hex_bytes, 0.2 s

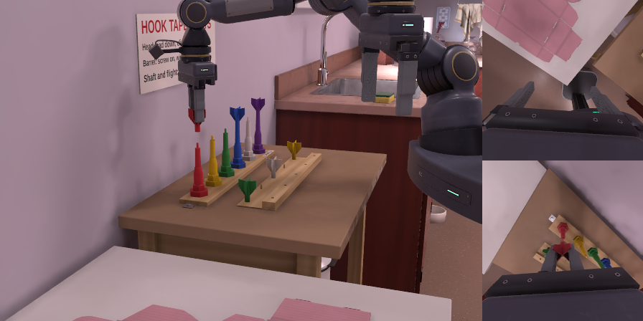R -99 228 1249, 0 100 0, -41 0 91, 21. L 207 127 814, 0 100 0, -18 0 98, 110. Camera 1266, 0 26 97, 100 0 0

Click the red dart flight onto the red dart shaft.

80980A7FC800800801FFF7FD7FF7FF800800801000
